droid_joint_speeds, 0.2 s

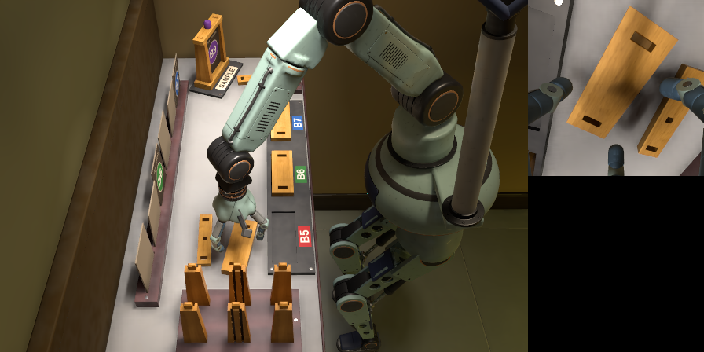R joints -26 30 109 -6 35 42, 405 210 52, -1 0 -100, 98 -18 0, 92, tips 0 -54 147, 47 27 147, -47 27 147. Torso joints 269. Base. Camera 336 952 1095, 0 -66 -75, -100 0 -1

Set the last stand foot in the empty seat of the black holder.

[-0.07, 0.13, -0.11, -0.10, -0.02, 0.17, 0.35, 0.000, 0.000, 0.000, 0.000, 0.000, 0.000, 0.000, 0.000, 0.000, 0.000, 0.000, 0.000, 0.00]
